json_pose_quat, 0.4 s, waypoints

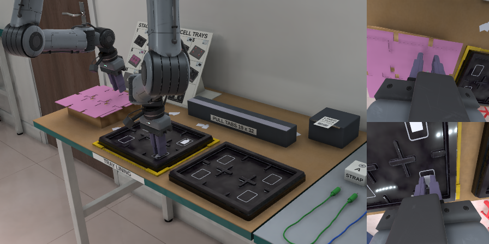R 115 -84 28, 6 -1 -100, -2 -100 0, 12. L 268 299 102, 21 0 -98, 0 -100 0, 24. Base. Camera -727 -1087 732, 62 66 -42, 70 -71 -7
{"right": {"position": [0.115, -0.084, 0.028], "rotation": [0.002, 0.999, -0.009, 0.031], "gripper": 0.012}, "left": {"position": [0.268, 0.299, 0.102], "rotation": [0.002, 0.995, 0.000, 0.104], "gripper": 0.024}, "base": [0.000, 0.000, 0.000]}

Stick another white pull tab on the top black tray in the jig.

{"right": {"position": [0.115, -0.085, 0.019], "rotation": [0.001, 1.000, -0.008, 0.000]}}
